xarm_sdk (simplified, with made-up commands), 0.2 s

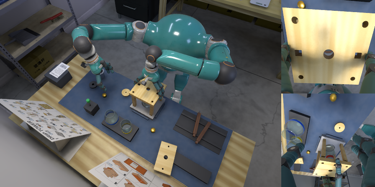R 490 -247 233, -6 25 -97, -97 -23 0, 100, tips 0 -59 145, 12 58 147, -12 58 147. L 439 -39 179, 14 -3 -99, -16 -99 1, 126, tips 0 82 142, 12 -79 143, -12 -79 143. Base. Camera 913 129 943, -48 -22 -85, -37 93 -3
right.set_servo_cartesian([489.9, -247.0, 232.8, -180.0, 14.6, -76.7])
right.set_gripper_position(674)
right.move_thumb(0.0, -59.2, 145.3)
right.move_index(11.5, 57.9, 146.9)
right.move_middle(-11.5, 57.9, 146.9)
left.set_servo_cartesian([438.7, -38.6, 179.1, 179.5, -8.4, -9.4])
left.set_gripper_position(850)
left.move_thumb(0.0, 81.6, 141.5)
left.move_index(11.5, -78.9, 143.5)
left.move_middle(-11.5, -79.0, 142.7)
base.move(0.0, 0.0, 0.0)

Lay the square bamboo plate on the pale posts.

right.set_servo_cartesian([490.1, -247.1, 232.8, -180.0, 14.6, -76.7])
right.set_gripper_position(675)
right.move_thumb(0.0, -59.2, 145.1)
right.move_index(11.5, 57.5, 146.5)
right.move_middle(-11.5, 58.5, 146.6)
left.set_servo_cartesian([438.7, -38.7, 180.6, 179.3, -8.2, -9.3])
left.move_thumb(0.0, 46.6, 150.9)
left.move_index(11.5, -46.8, 152.4)
left.move_middle(-11.5, -55.2, 149.7)
base.move(-0.1, 0.2, 0.0)
